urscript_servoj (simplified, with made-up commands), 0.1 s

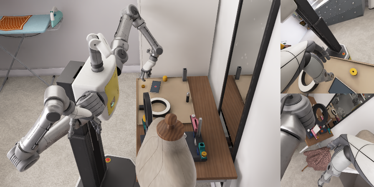R joints 125 147 -66 125 -47 113 158, 129 -426 571, -3 -23 -97, 76 63 -17, 104, tips 9 -10 133, 25 112 135, 7 113 135, -11 113 131. L joints 50 113 -99 120 131 -58 -134, 196 542 138, 0 -1 -100, 50 86 -1, 43, tips 14 -21 134, 26 -81 135, 7 -81 135, -11 -43 71. Torso joints 795. Base. Camera 588 -1190 1515, -19 73 -65, 98 22 -4
right: servoj([2.1758, 2.5578, -1.1595, 2.1883, -0.8141, 1.9698, 2.7577])
right: rq_move(0)
right: set_thumb([0.009, -0.010, 0.133])
right: set_index([0.025, 0.112, 0.135])
right: set_middle([0.007, 0.113, 0.135])
right: set_ring([-0.011, 0.113, 0.131])
left: servoj([0.8749, 1.9785, -1.7275, 2.0918, 2.2921, -1.0170, -2.3351])
left: rq_move(148)
left: set_thumb([0.014, -0.021, 0.134])
left: set_index([0.026, -0.081, 0.135])
left: set_middle([0.007, -0.081, 0.135])
left: set_ring([-0.011, -0.043, 0.071])
set_torso([0.795])
set_base([0.000, 0.000, 0.0000])

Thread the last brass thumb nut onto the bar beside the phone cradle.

left: servoj([0.8097, 1.9062, -1.7801, 1.9906, 2.3046, -0.9574, -2.4493])
left: set_thumb([0.013, -0.021, 0.134])
left: set_middle([0.007, -0.080, 0.135])
set_base([0.000, 0.000, 0.0005])
